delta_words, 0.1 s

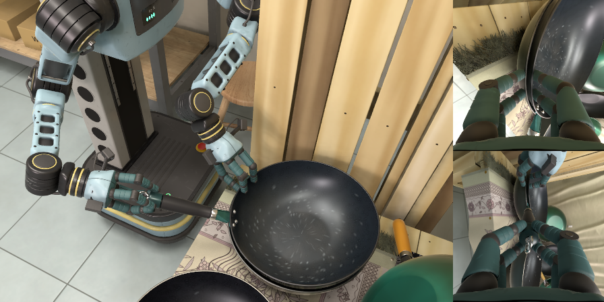R -161 709 491, 95 32 -6, 30 -93 -19, 6, tips 19 -10 130, 19 12 130, -19 9 130, -19 -9 130. L 44 761 574, 52 76 -39, 54 -65 -53, 4, tips 18 9 130, 19 -12 130, -19 -11 130, -19 10 130. Camera 860, 0 75 66, 100 0 0

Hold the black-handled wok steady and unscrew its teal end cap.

R up 1 tipnear 33 ccw 11 tipleft 2 close 6t500507497i500488495m500488494r500511495 L up 2 tipaway 0 close 4t500488494i499519491m499519491r499476485
